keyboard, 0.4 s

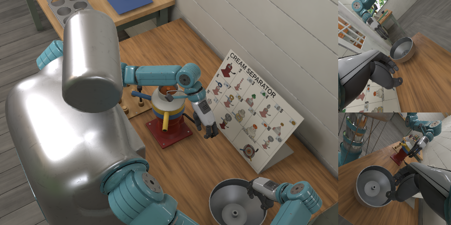R 271 1122 504, -2 100 2, -57 -2 82, 30, tips 15 24 124, 22 70 125, 4 69 125. L 111 1117 765, 1 100 0, -63 1 77, 24, tips 16 -28 123, 21 -66 125, 4 -67 125. Base. Camera 1333, -1 80 61, 100 1 0

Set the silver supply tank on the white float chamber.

R> d16 f67 s30 q8 L> d22 f44 s78 q2 z7
